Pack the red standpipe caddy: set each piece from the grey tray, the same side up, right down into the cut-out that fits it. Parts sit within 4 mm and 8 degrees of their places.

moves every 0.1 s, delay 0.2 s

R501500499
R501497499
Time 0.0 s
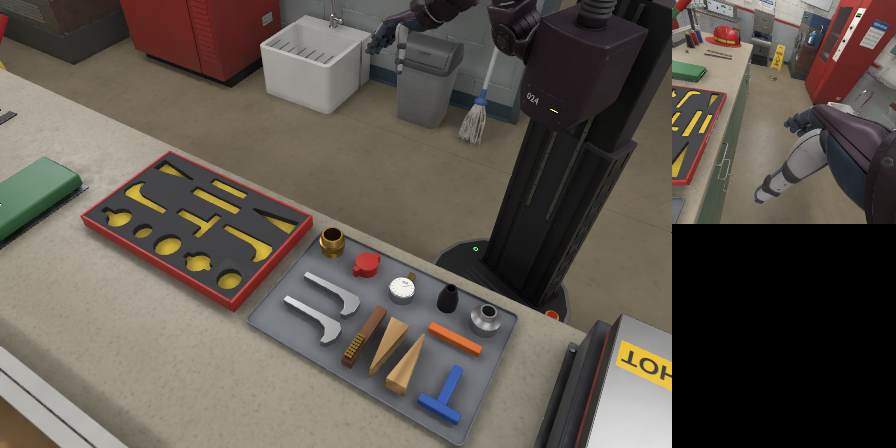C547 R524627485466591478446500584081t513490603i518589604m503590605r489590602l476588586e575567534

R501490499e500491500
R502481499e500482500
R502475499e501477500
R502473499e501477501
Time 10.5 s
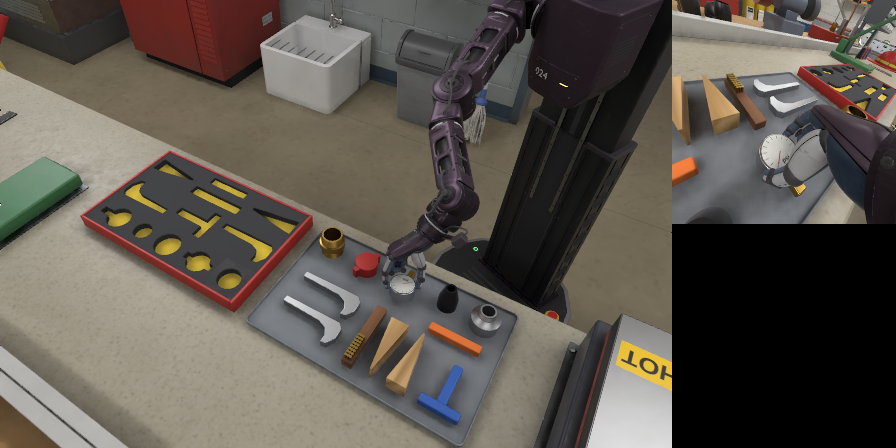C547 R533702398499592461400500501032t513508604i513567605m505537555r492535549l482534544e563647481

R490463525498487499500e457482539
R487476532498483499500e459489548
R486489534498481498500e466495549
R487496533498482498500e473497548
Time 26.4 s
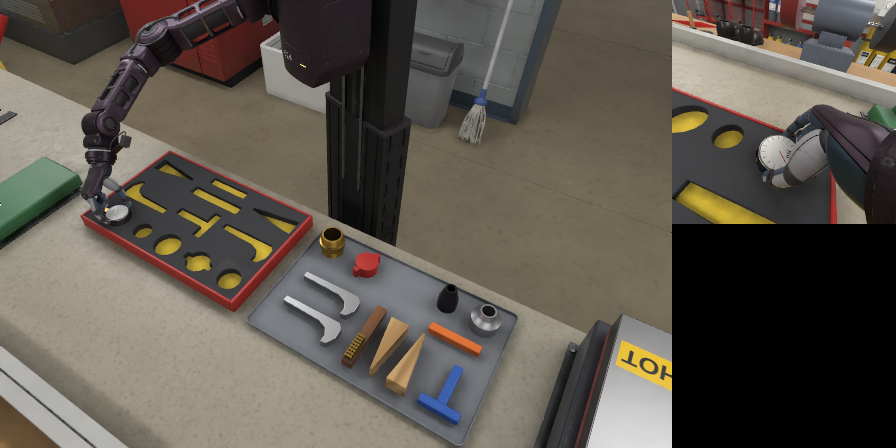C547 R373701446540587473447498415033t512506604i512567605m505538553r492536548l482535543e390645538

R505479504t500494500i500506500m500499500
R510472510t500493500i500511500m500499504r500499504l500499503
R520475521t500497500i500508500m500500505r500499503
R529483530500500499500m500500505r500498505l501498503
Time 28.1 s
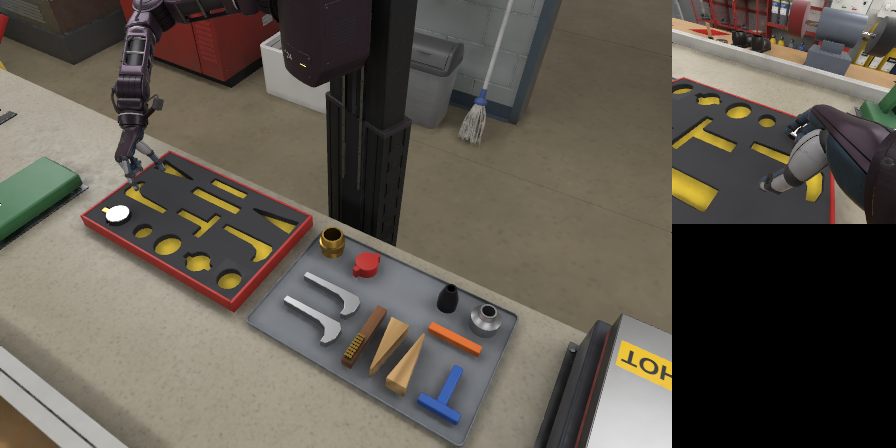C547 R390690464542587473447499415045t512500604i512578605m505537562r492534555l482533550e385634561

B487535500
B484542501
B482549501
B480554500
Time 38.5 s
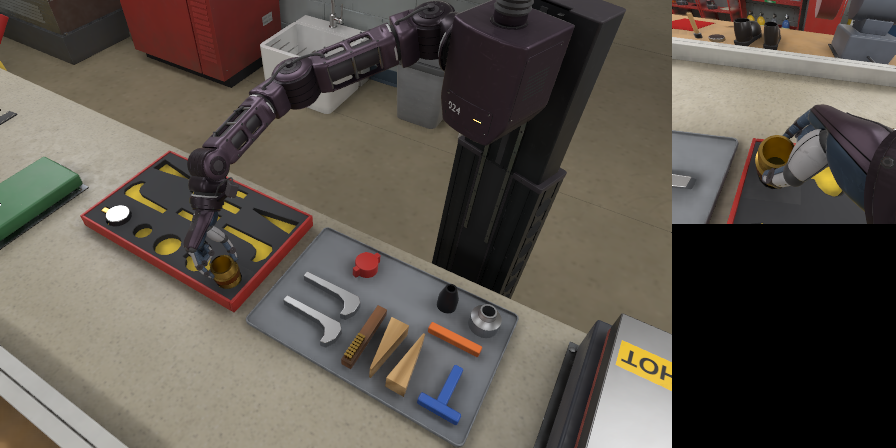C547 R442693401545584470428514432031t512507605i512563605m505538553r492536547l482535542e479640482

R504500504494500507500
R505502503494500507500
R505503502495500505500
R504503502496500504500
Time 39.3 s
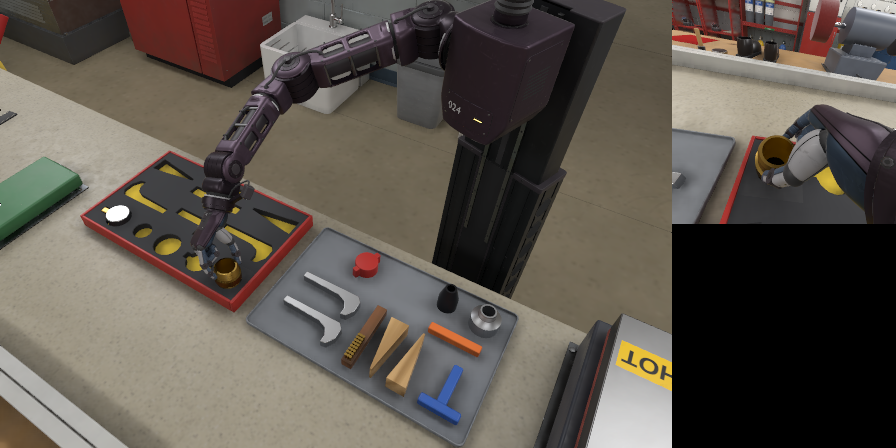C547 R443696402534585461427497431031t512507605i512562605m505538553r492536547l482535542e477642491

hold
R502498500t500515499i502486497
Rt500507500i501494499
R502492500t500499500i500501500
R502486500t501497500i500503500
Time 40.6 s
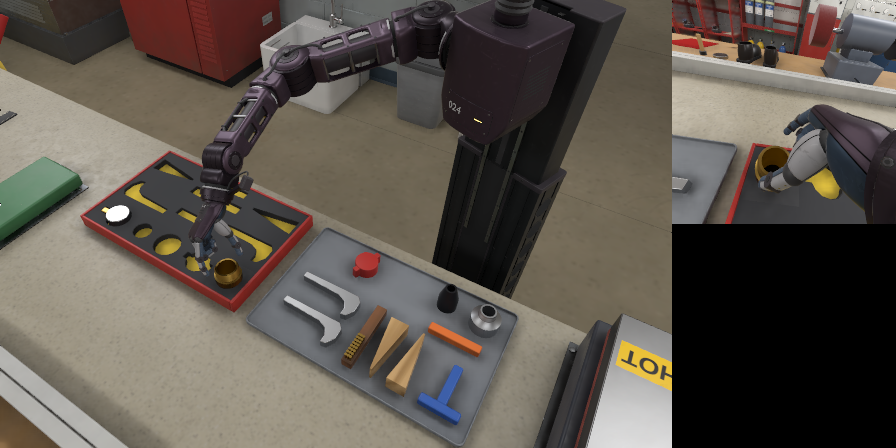C547 R443690402534585461427497431044t513501605i513577605m505537559r492535551l482533546e476638493

R502497500t500510500i500490500r500500502l500500502
R504492499500498501500t500503500i500496500l500500501
R511489495502494502500i500497500
R521490490504488504500t500501500i500496500
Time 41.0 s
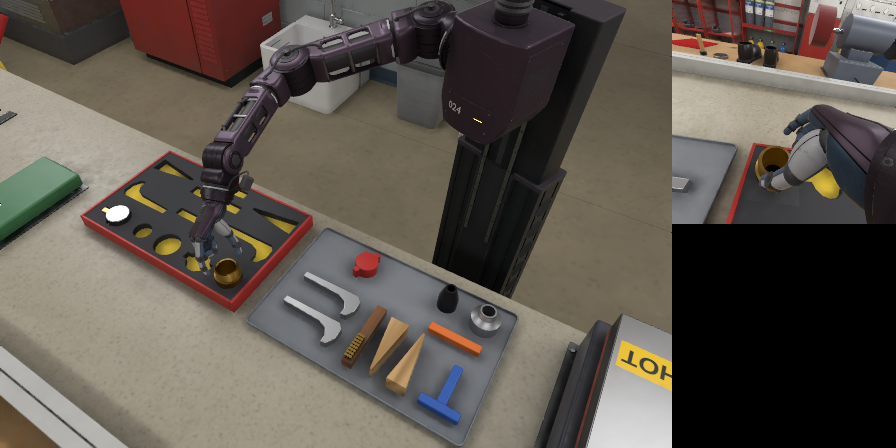C547 R443690402534585461427498431040t513503605i513575606m505537562r492534555l482533549e476638493

R528493486505483505500i500496500
R530496486505481506500
R531498486505481507500t500503500i500499500
R531499486504482507500e502495486
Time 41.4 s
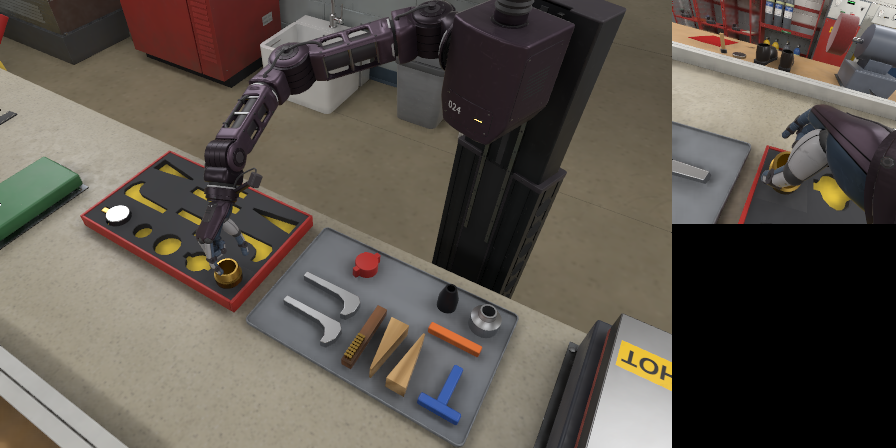C547 R449687400535588468436497423034t513506605i513570606m505537562r492534555l482532550e476636491

R531499486504482507500t500503500
R530498487503482507500t500504499i500494499r500500499
R531499487503481508500t500501500i500499500r499500500
R531499486502481508500i500501500
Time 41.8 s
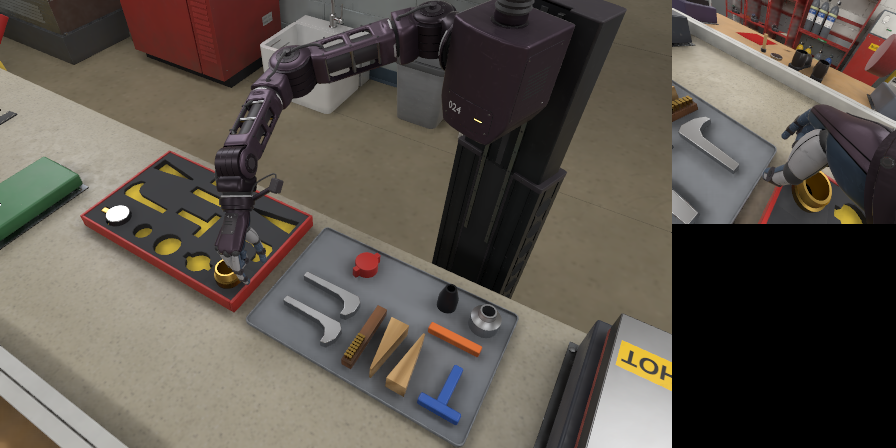C547 R462687394532593484461498408030t513510605i513568606m505537562r492534555l482532550e477634485

R530499486502482508500t500499500
R531499487501482508500
R531499487501482508500
R531499487500482508500
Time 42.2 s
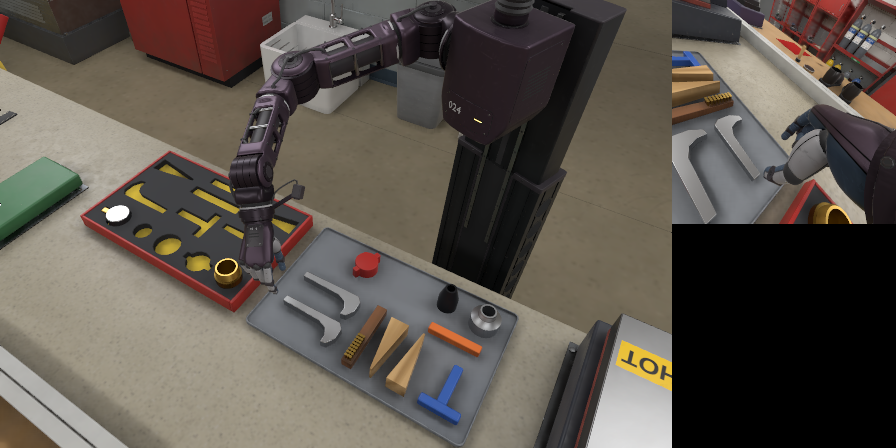C547 R472687390526597494484498401028t513511605i513567605m505537562r491534555l482532550e479634478

R531499487500482508500e507497483
R531500488499482508500e506495483
R531499488499481508500e508499484
R531499488498482508500e508501484
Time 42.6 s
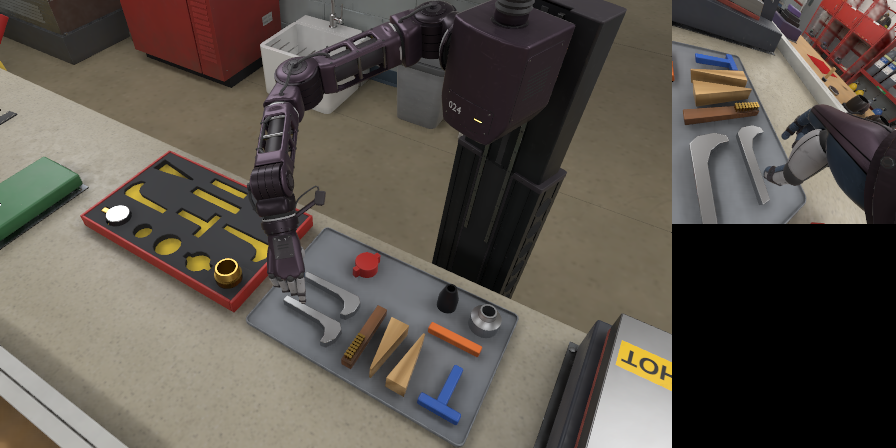C547 R485687384513599501513499401028t513511604i513567605m505537562r491534555l482532550e481634472

R531499488497482507500e509501483
R531500488497482507500e509499485
R531500488497482507500
R531501488496482507500
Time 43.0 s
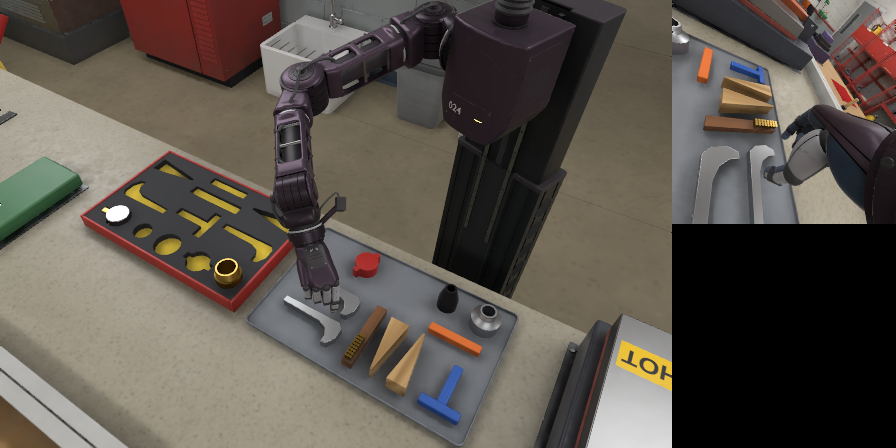C547 R497687379502600500538499408028t513511604i513567605m505537562r491534555l482532550e485633465

R531501488495482507500
R531503489495481507500
R531505489495481506500
R530508489495482506500
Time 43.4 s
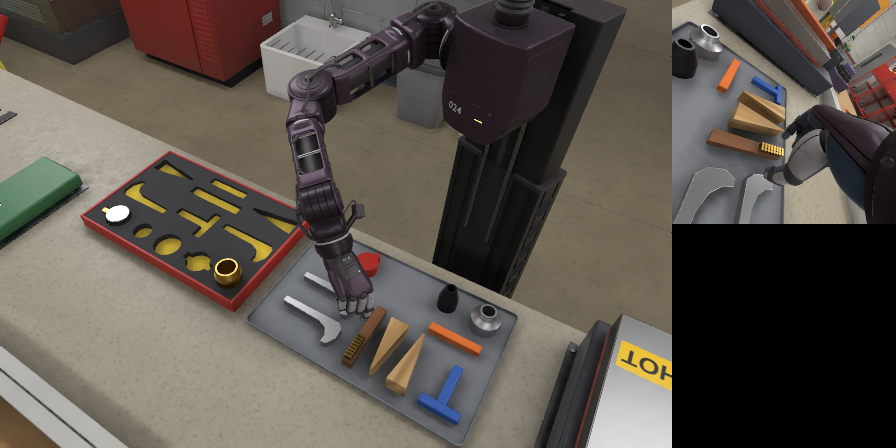C547 R509687374493600494561499421028t513511604i513567605m505537562r491534555l482532550e489634459

R528514489494484505500
R525521491494485504500
R518522494496489503500
R509517497
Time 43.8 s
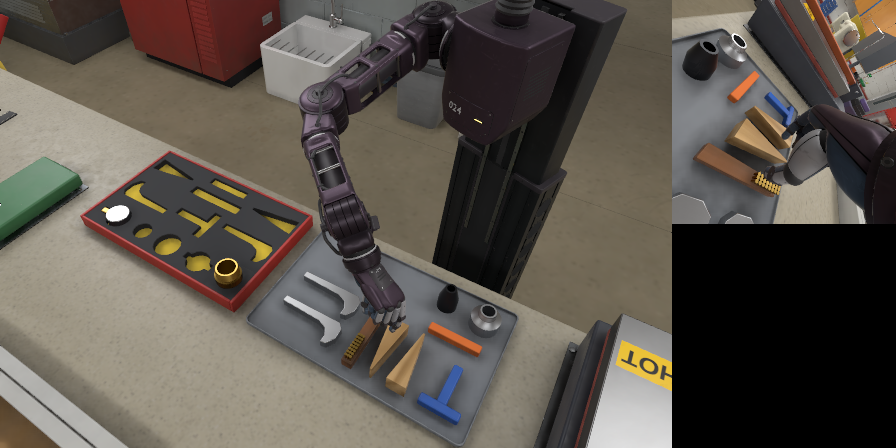C547 R521690369487598484579500439028t513511604i513567605m505537562r491534555l482532550e495638452

R503510499
hold
R501501501
hold
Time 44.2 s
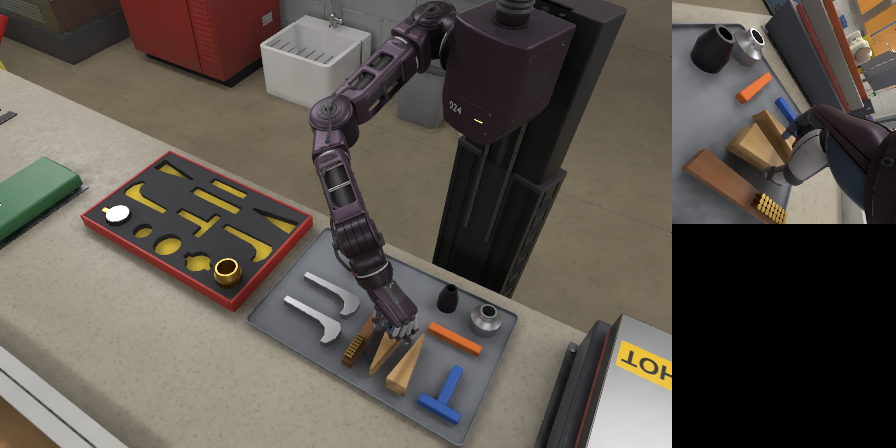C547 R525698367487597479585500447028t513511604i513567605m505537562r491534555l482532550e499643450

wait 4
R500500500
hold
hold
hold
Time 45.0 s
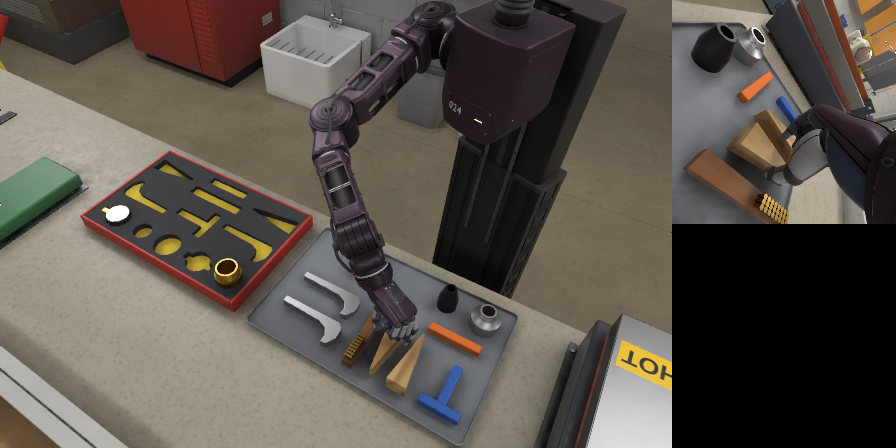C547 R525698367487597479585500447028t513511604i513567605m505537562r491534555l482532550e499643450

R501506501t500506500i500495500
R501512501
R501514501i500495500
R501510500t500504500i500495500e503503499
R501506500t500504500i500495500
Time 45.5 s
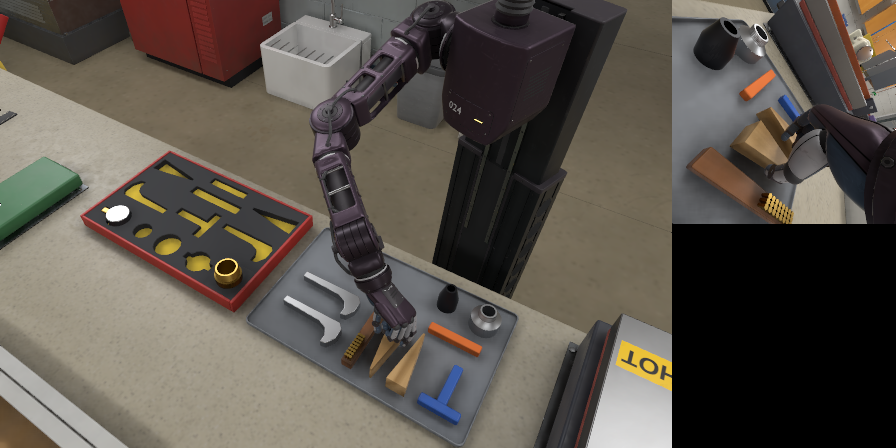C547 R525701367487597479585500447023t513515605i513564605m505537562r491534555l482532550e499645450

Rt500504500i500495500
R501500501t500504500i500495500
Rt500504500i500495500
Rt500505500i500494500
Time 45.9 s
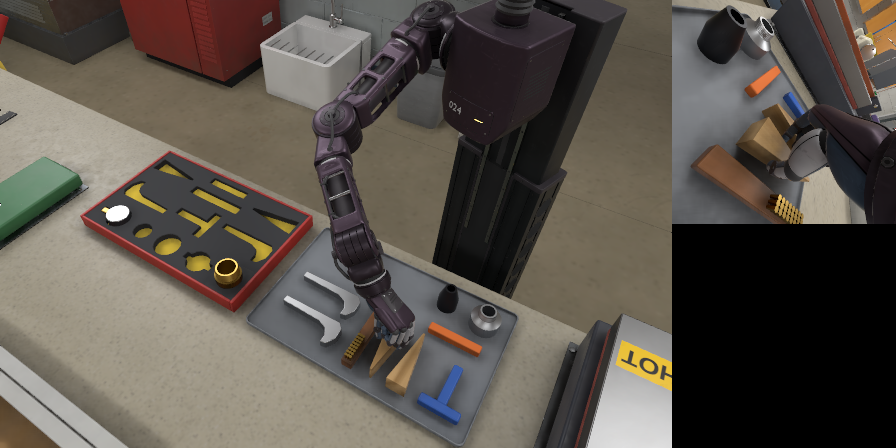C547 R525704367487597479585500447017t513519605i513559605m505537562r491534555l482532550e500646450

Rt500502499i500497499
Rt500505499i501494498m500500498r500500498l500501499
R501496500m500500497l501500498
R501491500t501508499i501493499r501500497
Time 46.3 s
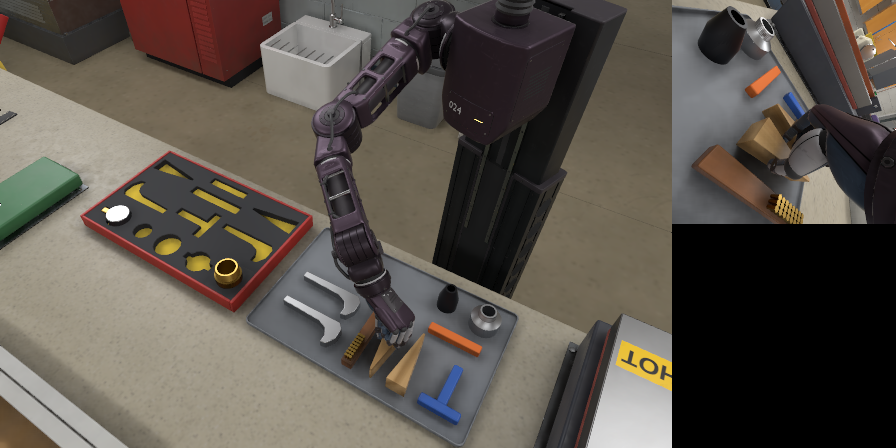C547 R525704367487597479585500447012t513521605i512556606m505537562r491534555l482532550e500646450

R499481504500502500500m500500497l500500498
R493470511500506500500r500500498l500500498
R487467519501511499500t500507498m500500497r500501498
R481474526501515499500i501492498l500501499e470475528
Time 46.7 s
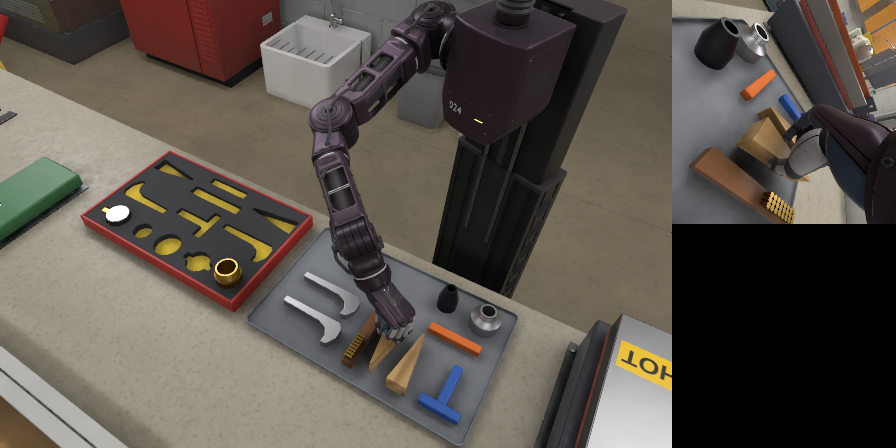C547 R524698368486597479584500445012t513522605i513555606m505537558r492534552l482533547e499644451

R479484531501518499500l500501499
R478491532501519499500
R478495532501519498500r500501499
R477498532501520498500
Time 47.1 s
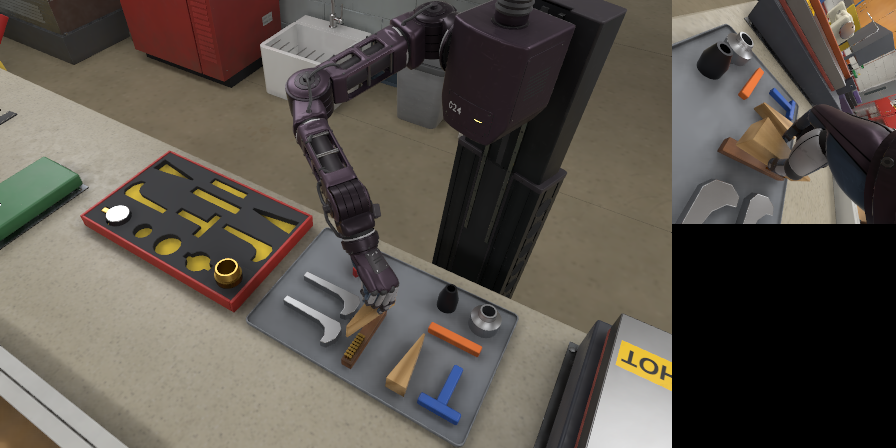C547 R517690377483597483572500430012t513522604i513555606m505537556r492534551l482534546e487634461

R477500532502520499500
R478500531502519499500
R478500531501519499500
R478500531501520499500
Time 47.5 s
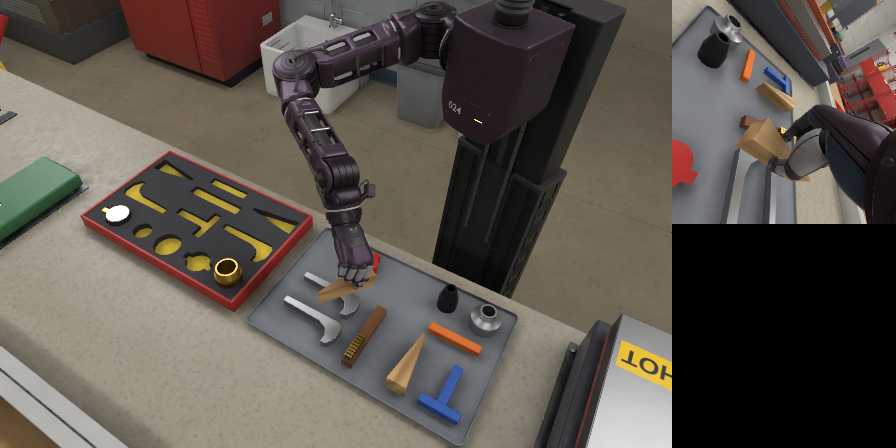C547 R506688392481598490547500412012t513522604i513555606m505537556r492535550l482534546e479632476

R478500531501520499500
R478499531501519498500
R477499532501519498500e496499533
R477500532500519499500e498499531
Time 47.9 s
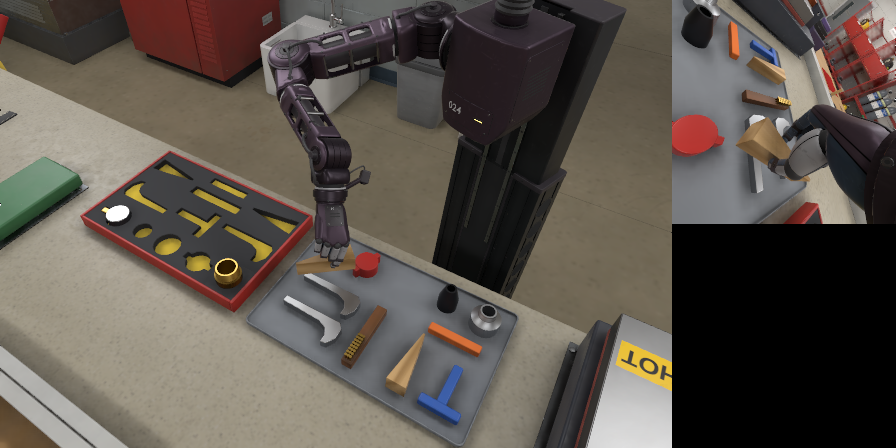C547 R496688405481598496521500402012t513522604i513555606m505537556r492535550l482534546e476634490

R478500531500519499500
R477500531501520499500
R477499531501520499500
R477499531500519499500
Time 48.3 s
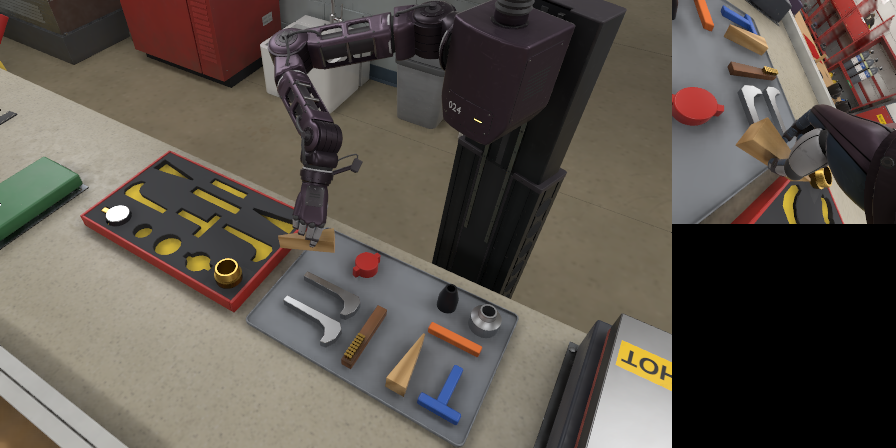C547 R486688419483599500494499400012t513522604i513555606m505537556r492535550l482534546e475634503

R477500531500519499500
R477500532500519499500
R479503530500518499500
R481507527500517499500
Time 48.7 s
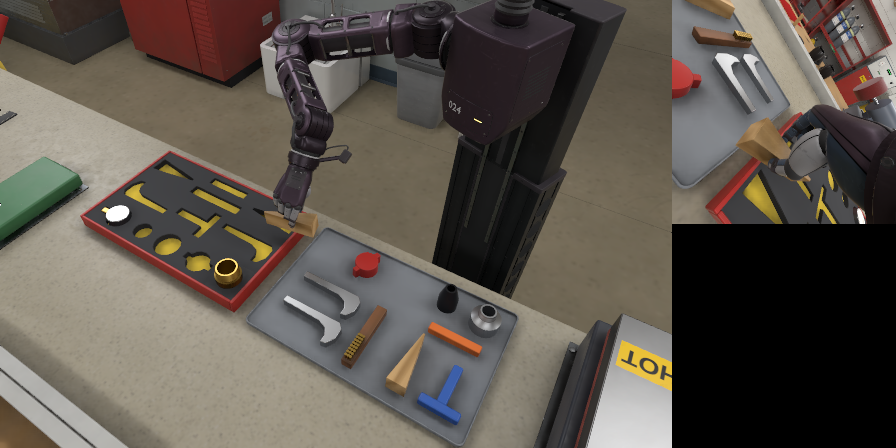C547 R476688432486599505466500406012t513522604i513555606m505537556r492535550l482534546e476634516

R486510519500513499500
R493511509e502501507
R499508502e500499501
hold
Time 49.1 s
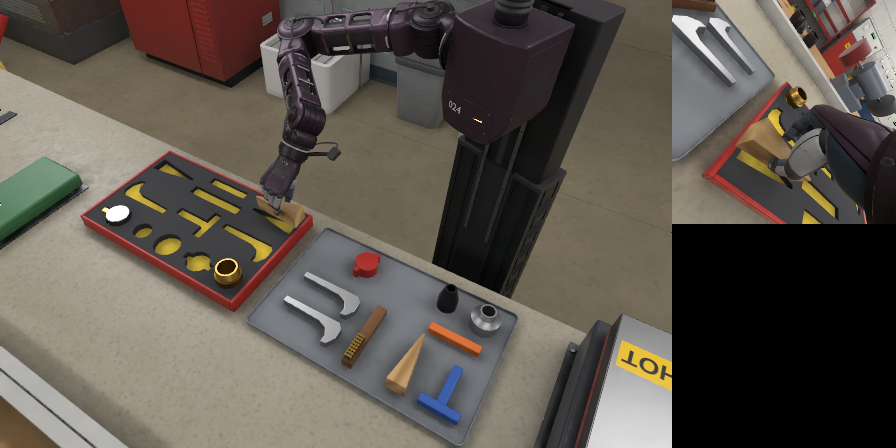C547 R469692442489599507447500415012t513522604i513555606m505537556r492535550l482534546e478635524

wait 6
R501500499
hold
hold
Rt502507499
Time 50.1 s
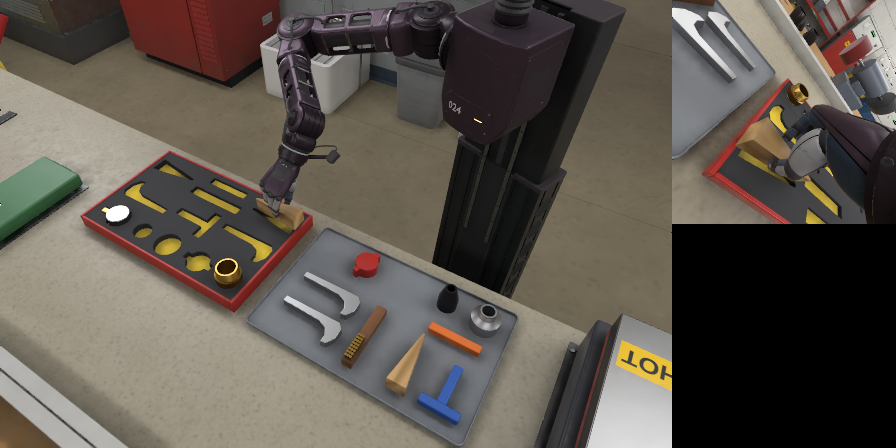C547 R469693442489599507447500415012t513522604i513555606m505537556r492535550l482534546e478635524

hold
hold
R501500499499501500500
R500502499498501500500
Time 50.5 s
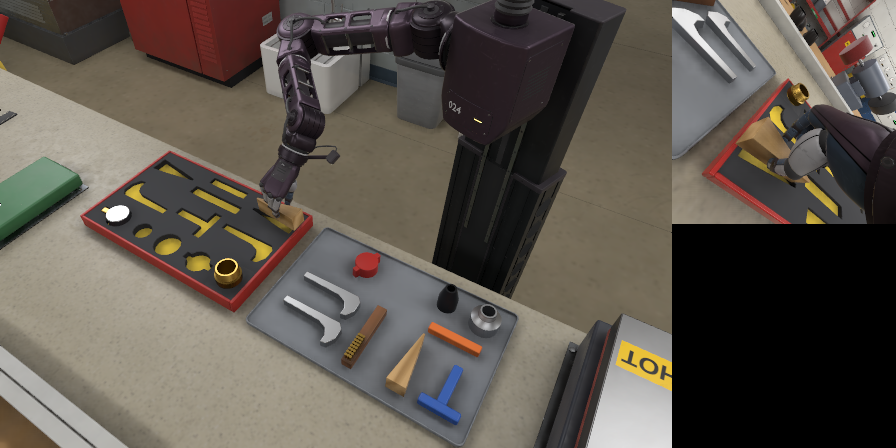C547 R469693442489599507447500415012t514522605i513555606m505537556r492535550l482534546e478635524

R499504499498501500500
R500505500t499507499
R500505500499500500500
R499504501
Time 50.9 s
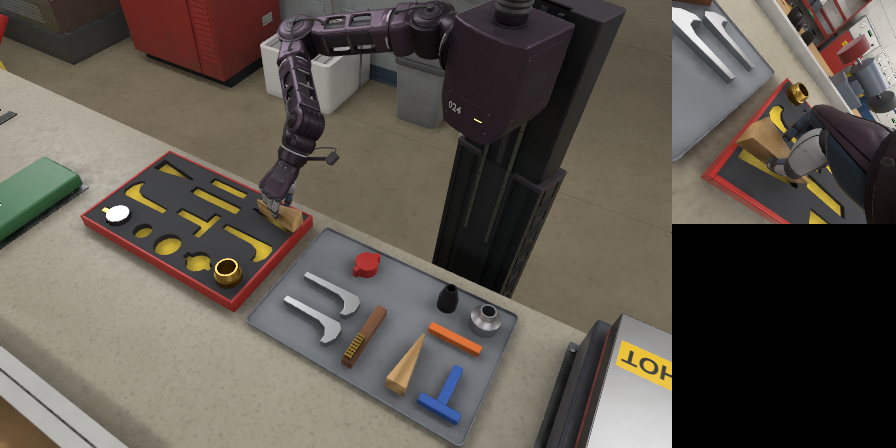C547 R468695441489599505446498416012t514522605i513555606m505537556r492535550l482534546e478635525

R497501502
R496500503
R496500503
R496500503
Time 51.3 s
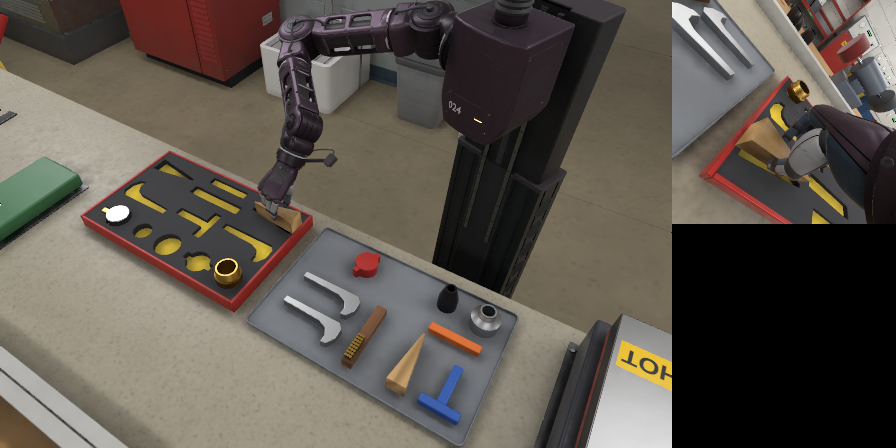C547 R468696442489599504446498416012t513521605i513555606m505537556r492535550l482534546e479636525

R496500503
R496500503
R499502501502500502500
R501504499503500504500
